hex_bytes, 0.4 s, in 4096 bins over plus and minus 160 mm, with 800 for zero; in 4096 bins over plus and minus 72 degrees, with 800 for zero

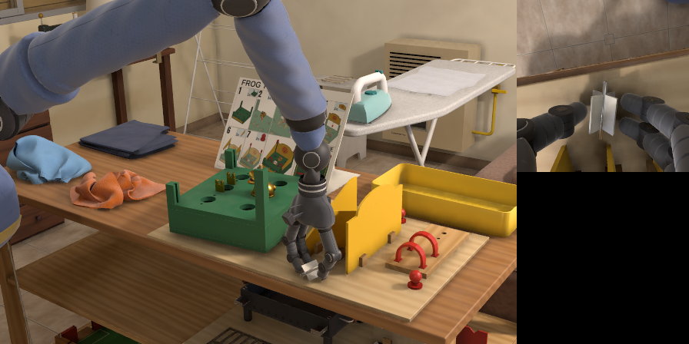R 92 773 1441, -1 100 0, -64 -1 77, 37, tips 0 -30 175, 15 30 177, -15 30 177. Base. Camera 807, -1 35 94, 100 4 0

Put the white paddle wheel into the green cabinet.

8027FE80D800800800D498008667EF80079D7F78007A77F6800800800
